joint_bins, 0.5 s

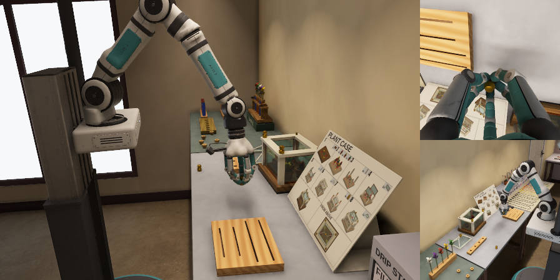R joints 17 34 117 -24 25 -32, 514 -181 947, 4 -19 -98, 81 58 -8, 14, tips 0 -14 146, 14 -5 145, 9 13 146, -9 13 146, -14 -5 146. Torso joints 790. Base. Camera 268 -1170 1430, 14 94 -31, 99 -16 -5

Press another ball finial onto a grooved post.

113 136 80 168 159 33 24 128 128 128 128 128 128 128 128 128 128 128 128 128 128 128 128 128 128 128
